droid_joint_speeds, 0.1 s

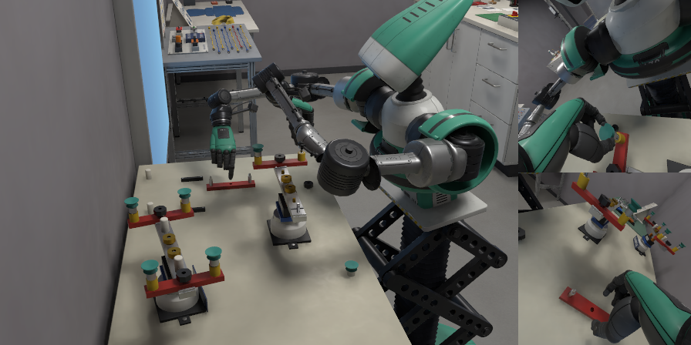R joints 79 71 -66 96 116 -76 -62, 493 -283 56, 1 0 -100, 14 99 0, 30, tips 15 16 124, 15 78 125, 6 43 74, -10 40 66, -22 39 59. L joints 103 9 -69 89 128 -94 -60, 327 -104 211, -2 -2 -100, 86 50 -3, 8, tips 17 -32 124, 16 -64 125, 7 -45 63, -10 -43 56, -22 -42 51. Torso joints 198. Base. Camera 788 1196 786, -23 -87 -44, -96 27 -3

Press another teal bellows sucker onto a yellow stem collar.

[0.00, 0.01, 0.00, 0.00, 0.00, 0.00, -0.01, 0.69, 0.000, 0.000, 0.000, 0.000, 0.000, 0.000, 0.000, 0.000, 0.000, 0.000, 0.000, 0.000, 0.000, 0.000, 0.000, -0.04, 0.01, -0.02, 0.04, -0.03, 0.03, -0.01, 1.00, 0.000, 0.000, 0.000, 0.000, 0.000, 0.000, 0.000, 0.000, 0.000, 0.000, 0.000, 0.000, 0.000, 0.000, 0.000, 0.000, 0.000, 0.000, 0.00]
